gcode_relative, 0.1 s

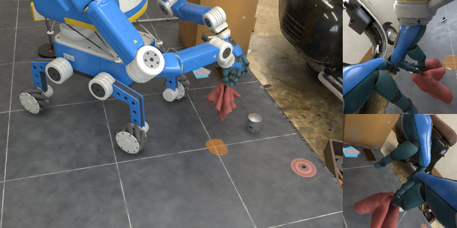R 505 139 212, 0 0 -100, 45 89 0, 0, tips 18 36 125, 22 51 126, 3 45 124. L 483 200 238, 0 0 -100, -100 0 0, 96, tips 15 12 123, 21 -106 124, 4 -106 125. Base. Camera 810 -1109 1070, -31 70 -64, 89 45 5

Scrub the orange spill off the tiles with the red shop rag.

M100 (base) 4.5 -2.0 1.8
